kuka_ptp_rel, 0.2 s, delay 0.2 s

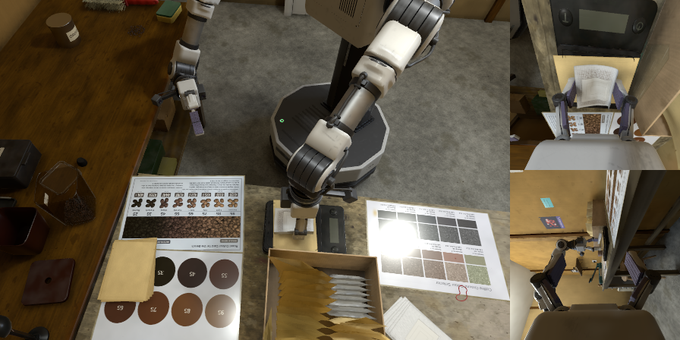R joints 104 -12 72 119 -77 119, 703 61 65, 34 94 1, 0 1 -100, 96. L joints 120 20 58 -11 -60 -52, 677 445 51, 1 0 -100, 64 77 1, 59. Torso joints 490. Camera 964 653 787, -34 -43 -84, -79 62 0

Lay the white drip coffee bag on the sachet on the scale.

R: GRIP(96.0)
L: PTP_REL {A1 -0.22, A2 0.01, A3 -0.11, A4 0.10, A5 -0.01, A6 -0.09}
L: GRIP(84.8)
